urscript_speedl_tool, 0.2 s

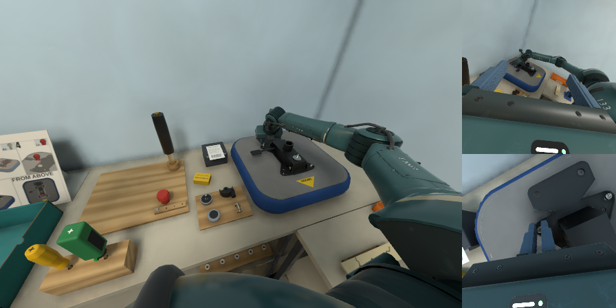R 167 441 645, -2 87 49, 100 -2 7, 10. L -317 38 166, 82 7 57, 57 -15 -80, 110. Base. Head -21 39. Camera 569, 0 63 78, 100 0 0

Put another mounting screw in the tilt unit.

speedl(in_tool([0.001, 0.000, 0.014, 0.00, 0.00, 0.00]), a=5) # right
rq_move(255) # right
speedl(in_tool([0.000, 0.000, 0.000, 0.00, 0.00, 0.00]), a=5) # left
rq_move(0) # left
set_base([0.000, 0.000, 0.00])
set_head([0.00, 0.00])
